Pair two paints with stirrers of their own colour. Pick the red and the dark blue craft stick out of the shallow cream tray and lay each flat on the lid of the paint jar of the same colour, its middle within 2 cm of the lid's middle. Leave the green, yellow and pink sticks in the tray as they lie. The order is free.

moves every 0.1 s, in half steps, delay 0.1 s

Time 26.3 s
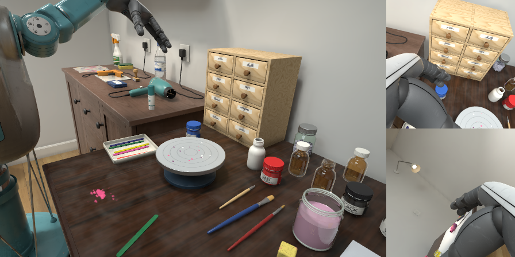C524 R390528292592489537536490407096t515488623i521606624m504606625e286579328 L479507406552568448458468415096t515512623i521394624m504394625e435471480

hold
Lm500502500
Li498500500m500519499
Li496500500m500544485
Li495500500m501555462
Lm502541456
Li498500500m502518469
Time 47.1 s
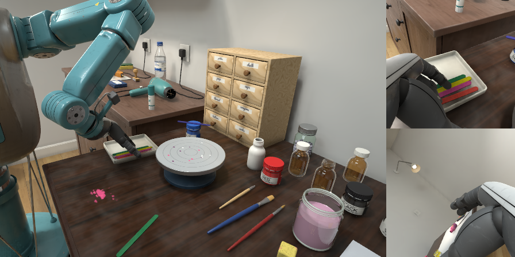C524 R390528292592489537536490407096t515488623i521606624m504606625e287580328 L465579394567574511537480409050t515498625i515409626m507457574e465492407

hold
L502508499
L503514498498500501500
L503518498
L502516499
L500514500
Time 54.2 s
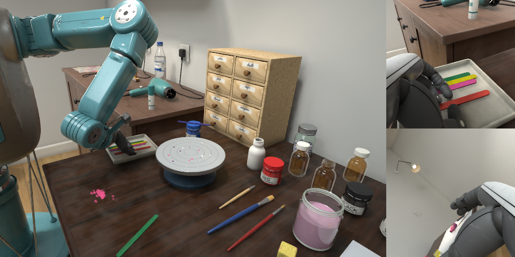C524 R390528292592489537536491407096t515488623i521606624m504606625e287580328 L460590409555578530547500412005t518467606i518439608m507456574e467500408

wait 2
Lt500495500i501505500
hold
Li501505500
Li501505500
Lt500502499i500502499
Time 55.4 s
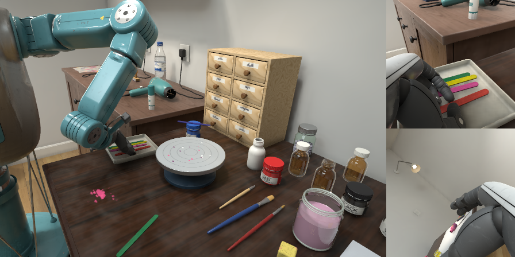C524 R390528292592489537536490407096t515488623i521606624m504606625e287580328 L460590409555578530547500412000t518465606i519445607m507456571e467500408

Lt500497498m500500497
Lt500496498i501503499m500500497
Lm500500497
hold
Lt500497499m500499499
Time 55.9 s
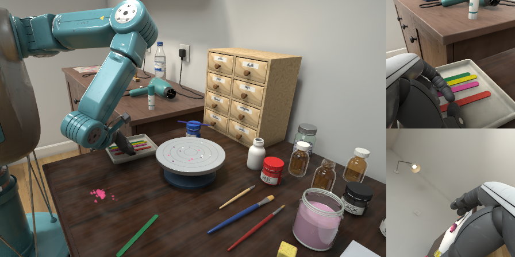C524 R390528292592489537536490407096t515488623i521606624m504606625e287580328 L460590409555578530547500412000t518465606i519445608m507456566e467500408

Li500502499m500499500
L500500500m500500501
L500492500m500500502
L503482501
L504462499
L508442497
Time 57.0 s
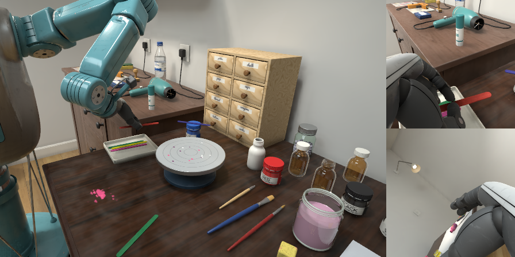C524 R390528292592489537536490407096t515488623i521606624m504606625e287580328 L468565406557578526542500409000t518465607i519445608m507456568e466486419

L579428474502532499500t501496498i501504498m500500499e484458530
L587438471502536499500m500500498e479454519
L592446468501538497500
L595458468501540497500m500500498
L595468468499540498500
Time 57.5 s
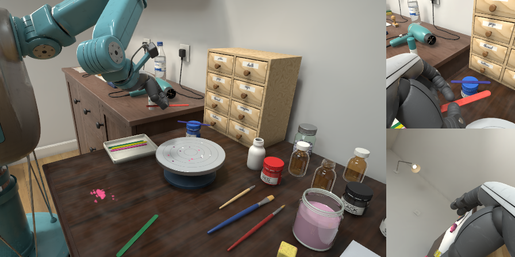C524 R390528292592489537536490407096t515488623i521606624m504606625e287580328 L493547398562578506509500400000t518465607i519445608m507456566e462475428

L595478468499542498500
L595484468501542497500
L595492468501540497500
L595498468499540498500
L593506470499540498500
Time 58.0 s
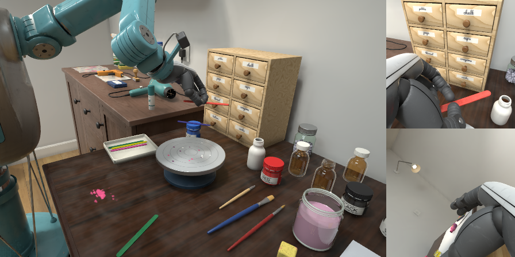C524 R390528292592489537536490407096t515488623i521606624m504606625e287580328 L517543389560578484474500403000t518465607i519445608m507456565e462476433

L594512471499542498500
L594520471499542498500
L593528470501540497500
L592540468501540497500
L592552468499540498500
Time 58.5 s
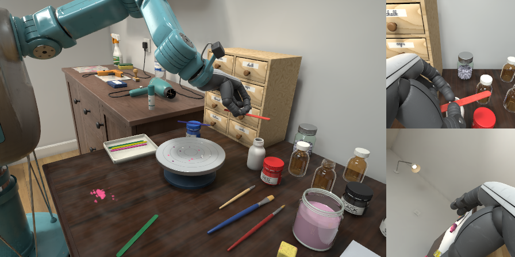C524 R390528292592489537536490407096t515488623i521606624m504606625e287580328 L539548381552578466445500417000t518465607i519445608m507456565e465481433

L584568474499536498500
L572580477499530498500
L551580482499520498500
L529572490
L513556494
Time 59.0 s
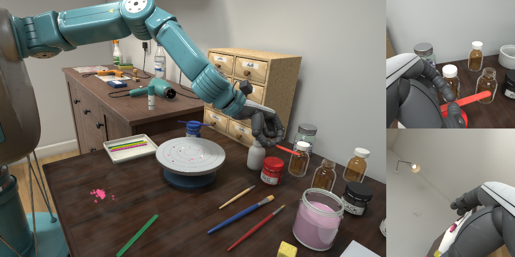C524 R390528292592489537536491407096t515488623i521606624m504606625e287580328 L557568375542578454426500433000t518465607i519445608m507456565e469497422

L505540497
L502522499t500497498i500503498
Li500502499m500500501
Lm500500502
hold
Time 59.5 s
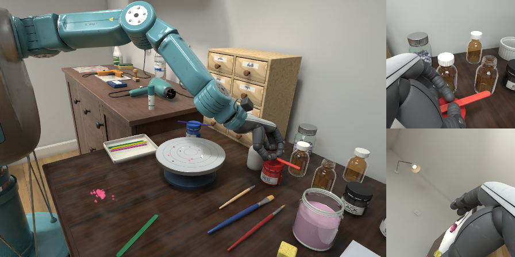C524 R390528292592489537536490407096t515488623i521606624m504606625e287580328 L558573375543577453426500433000t518465606i519445608m507456566e470501420

Lt500497499m500500502
L497502499
L496506501
L496510501499500503500
L498510501
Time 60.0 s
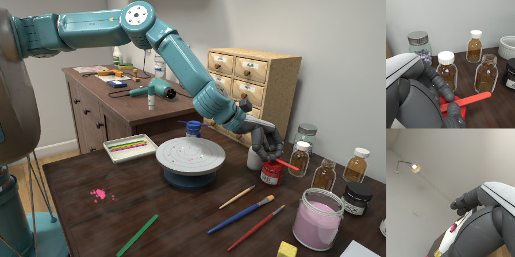C524 R390528292592489537536490407096t515488623i521606624m504606625e287580328 L557574375542578453426500433000t518465606i519445608m507456567e470501420

L500510500
L499510498
L500510500
L500508500
L500512500
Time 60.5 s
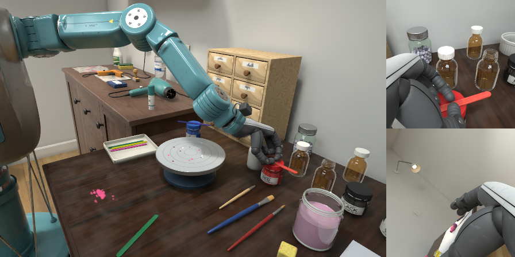C524 R390528292592489537536490407096t515488623i521606624m504606625e287580328 L557576375542578453426499433000t518465607i519445608m507456567e470502419

L500500500
hold
hold
hold
hold
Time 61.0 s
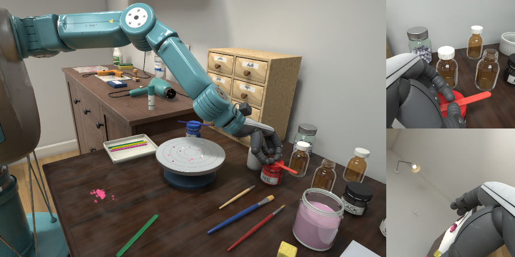C524 R390528292592489537536490407096t515488623i521606624m504606625e287580328 L557576375542578453426499433000t518465607i519445608m507456567e470502419

hold
Lt500499499i500501499
Lt500500499i500501500
Lt500501500i500499500
Lt500502500i500498500
Lt500503500i500497500
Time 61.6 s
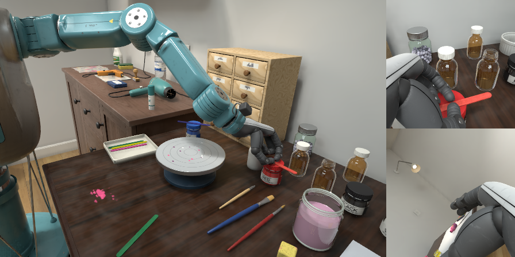C524 R390528292592489537536490407096t515488623i521606624m504606625e287580328 L557576375542578453426499433000t518465606i519445608m507456567e470502419

Lt500504500i499496500
Lt500506502i499491500m500500503
Lt500503500i499490499m500501504
Li499491500m499501505
Li499498500
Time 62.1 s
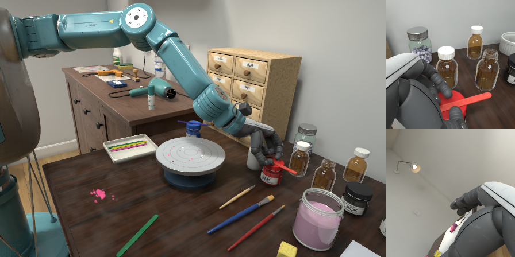C524 R390528292592489537536490407096t515488623i521606624m504606625e287580328 L557576375542578453426499433010t518471607i518436608m507456570e470502419

L500496500t499502500i499500500m500500502
L500490500m500500501
L497478502t499508502i499495500m500500501
L491464504t498510501i499490500
L473450507500498500500t497512505i498485507
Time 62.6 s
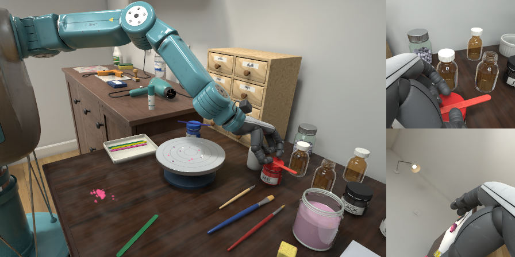C524 R390528292592489537536490407096t515488623i521606624m504606625e287580328 L557574375542578453426499433014t517474607i517432608m506457574e470500420

L445440516500494500500t497515512i498483515
L420442521497486499500t499515516i499486516
L405452524496476501500t501512511
L399464523496468501500t503505505
L398474524494464502500t502501501
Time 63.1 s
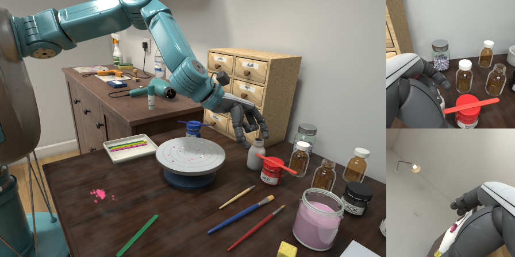C524 R390528292592488537536490407096t515488623i521606624m504606625e287580328 L541560379546577456433498426048t515496623i515409625m506457574e467487433

L398480524494462502500t501501500
L401486525494462502500e492482503
L402492524496462501500t498501500e495488493
L403498526494462502500
L404500527494460502500t499500500
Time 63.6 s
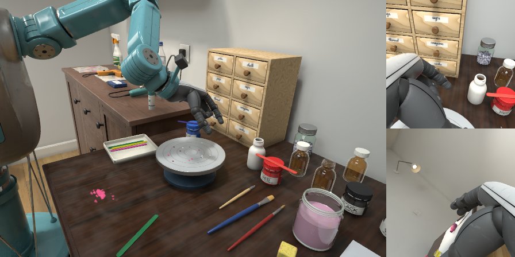C524 R390528292592489537536490407096t515488623i521606624m504606625e287580328 L516554386559575469460493409050t516498624i515409626m506457574e464481436

L406504526494460502500
L407508528496462501500
L408512529496462501500
L408518529494460502500
L408522529494460502500
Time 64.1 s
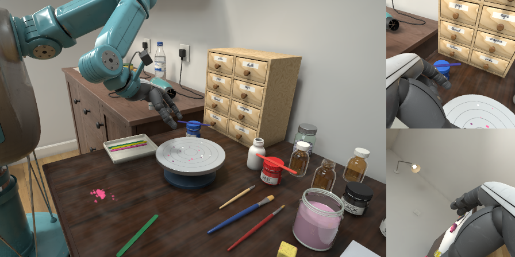C524 R390528292592489537536490407096t515488623i521606624m504606625e287580328 L489556394567573488496487401050t515497624i515409626m506457574e464479430

L410528531494462502500
L412536531494462502500
L415548532494462502500
L420562531494464502500e512542460
L433568527495472503500
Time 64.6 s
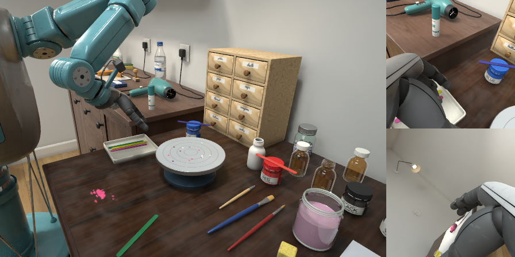C524 R390528292592489537536490407096t515488623i521606624m504606625e287580328 L469563402568573504525482405050t515498624i515409626m506457574e465482423

L452566519497484502500
L472554509
L486540505
L494526502501500502500
hold
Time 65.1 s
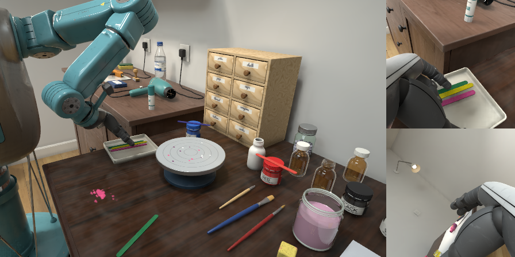C524 R390528292592489537536491407096t515488623i521606624m504606625e287580328 L458578407567573511537480409050t515497624i515409626m506457574e467492414

hold
hold
hold
L503504501
L506510501498500501500
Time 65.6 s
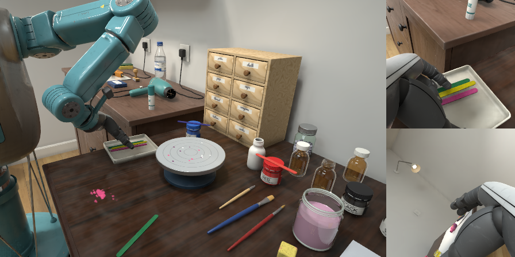C524 R390528292592489537536490407096t515488623i521606624m504606625e287580328 L457580407567574512537480409050t515497624i515409626m506457574e467493413

L504514502
L501516502
L500514500
L501510497
L508504490500496500500
